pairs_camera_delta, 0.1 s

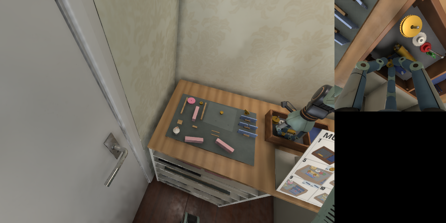R 546 102 716, 0 58 82, 99 10 -7, 14, tips 0 -16 147, 13 7 146, -10 10 147. Base. Camera 699, 0 -58 -82

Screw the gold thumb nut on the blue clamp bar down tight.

position x=-1 y=+0 z=+0 rotation rx=+0.0 ry=-0.1 rz=-0.1 grip=+5 thumb thumb_x=+0 thumb_y=-4 thumb_z=+0 index index_x=+3 index_y=+1 index_z=+0 middle middle_x=-3 middle_y=+1 middle_z=+0 | base forward=+0 left=+0 turn_left=+0.0
